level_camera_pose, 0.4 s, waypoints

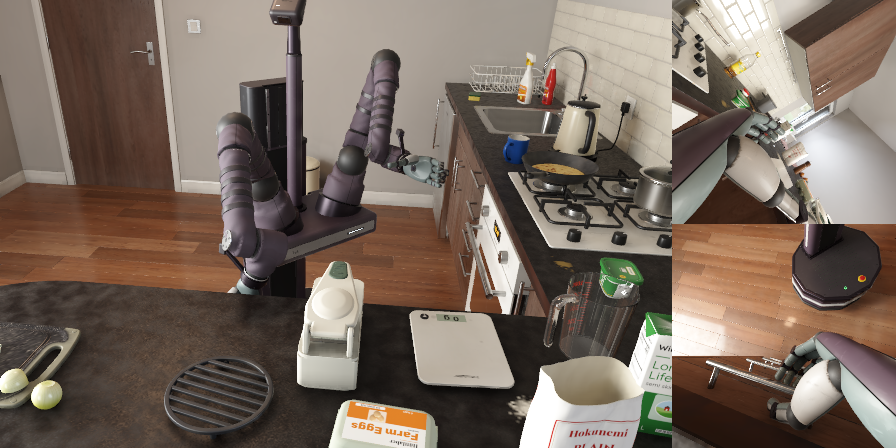R -262 780 1025, -55 64 -54, 7 68 73, 27, tips 15 21 139, 21 63 140, 4 64 140, -12 64 136, -27 67 121. L 225 483 1365, -37 -17 -92, -93 4 36, 114, tips 15 24 137, 21 -109 141, 4 -109 141, -13 -110 136, -28 -111 118. Camera 816, 1 43 90, 100 -3 0
R434695506445564446507568573027t500500500i500500500m500500500r500500500l500500500 L556621591463483408407504536114t500500500i500500500m500500500r500500500l500500500

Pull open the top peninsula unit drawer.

R434695506445564446507568573019t500504500i500496500m500495500r500495500l500495500 L556621591463483409407504536114
